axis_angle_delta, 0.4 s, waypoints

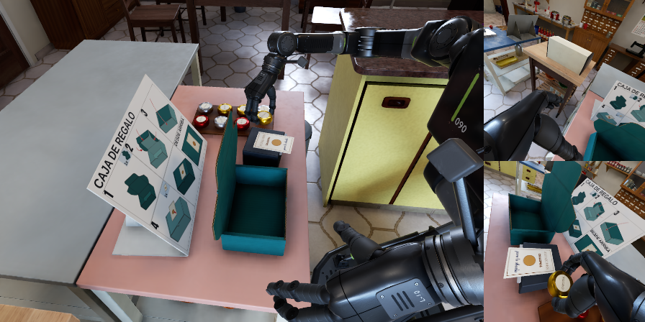R 445 -351 112, -9 11 -99, 80 60 0, 49, tips 15 14 124, 24 79 125, 6 78 125, -10 40 59, -21 40 53. L 439 246 337, 33 -65 -68, -76 -61 21, 96, tips 15 12 123, 21 -106 124, 4 -106 125, -13 -107 122, -28 -104 102. Base. Camera 523 415 687, -1 -70 -71, -100 3 -2

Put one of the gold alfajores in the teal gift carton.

right position: 0.4 9.5 0.1; rotation: 0.04 -0.04 -1.00 6.6; gripper: 3.4; thumb: 0.0 1.5 -0.2; index: -0.1 -0.6 -0.1; middle: 0.0 -0.7 -0.2; ring: 0.0 0.1 -0.2; little: 0.0 0.1 -0.2
left position: 0.0 0.0 0.0; rotation: -0.98 0.11 -0.14 0.1
base: 0.0 0.0 0.0
